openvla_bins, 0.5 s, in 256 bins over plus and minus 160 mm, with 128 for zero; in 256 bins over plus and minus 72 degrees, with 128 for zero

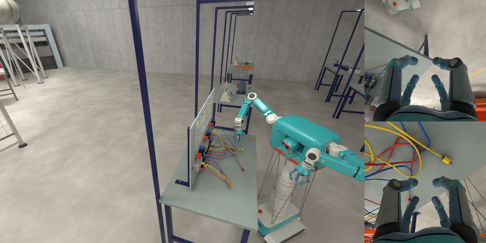R 586 198 1847, 8 95 29, 89 7 -46, 44, tips 0 -29 123, 29 0 123, 0 29 123, -28 0 123. L 740 384 1158, -18 88 45, 82 39 -42, 44, tips 0 28 123, 29 0 123, 0 -29 123, -29 0 123. Base. Camera 1230, -2 -88 -48

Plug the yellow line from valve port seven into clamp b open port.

165 161 170 126 63 91 90 128 128 128 128 128 128 128 128 128 128 128 128 128 128 128 128 128 128 89 128 128 128 128 128 128 128 128 128 128 128 128 128 128 128
